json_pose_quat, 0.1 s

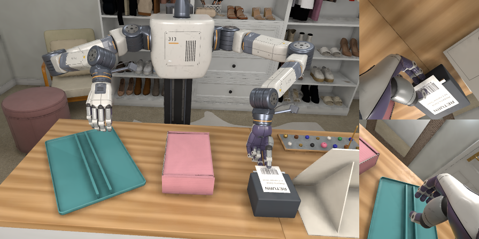R 554 -280 170, 8 1 -100, 100 3 8, 30, tips 15 24 125, 21 69 125, 4 69 125, -12 70 122, -27 72 109. L 681 231 76, 88 -10 -47, 46 -6 88, 18, tips 15 -31 124, 24 -65 125, 6 -63 125, -10 -41 66, -21 -39 60. Base. Camera 1300 -114 629, -86 8 -51, 8 100 2
{"right": {"position": [0.554, -0.280, 0.170], "rotation": [0.027, 0.697, 0.716, 0.033], "gripper": 0.030, "thumb": [0.015, 0.024, 0.125], "index": [0.021, 0.069, 0.125], "middle": [0.004, 0.069, 0.125], "ring": [-0.012, 0.070, 0.122], "little": [-0.027, 0.072, 0.109]}, "left": {"position": [0.681, 0.231, 0.076], "rotation": [0.385, 0.641, 0.569, 0.344], "gripper": 0.018, "thumb": [0.015, -0.031, 0.124], "index": [0.024, -0.065, 0.125], "middle": [0.006, -0.063, 0.125], "ring": [-0.010, -0.041, 0.066], "little": [-0.021, -0.039, 0.060]}, "base": [0.000, 0.000, 0.000]}

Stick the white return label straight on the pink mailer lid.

{"right": {"gripper": 0.031, "index": [0.021, 0.070, 0.125], "middle": [0.004, 0.070, 0.125], "ring": [-0.013, 0.070, 0.122]}, "left": {"gripper": 0.010, "thumb": [0.015, -0.035, 0.124], "index": [0.024, -0.061, 0.125], "middle": [0.006, -0.058, 0.125], "little": [-0.020, -0.039, 0.060]}}
